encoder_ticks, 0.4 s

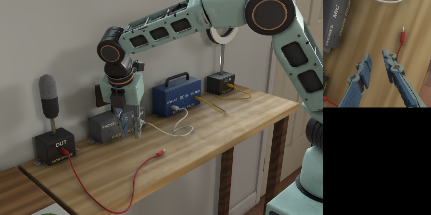R joints -62 29 -35 89 -4 66 91, 493 239 94, 19 -28 -94, -85 -53 -1, 26. Torso joints 249. Base. Camera -254 838 575, 66 -64 -40, -70 -72 -1
1338,2383,1654,3060,2005,2794,3088,26,249,0,0,2048

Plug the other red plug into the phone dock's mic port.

1317,2350,1600,3155,2014,2806,3246,26,249,0,0,2048
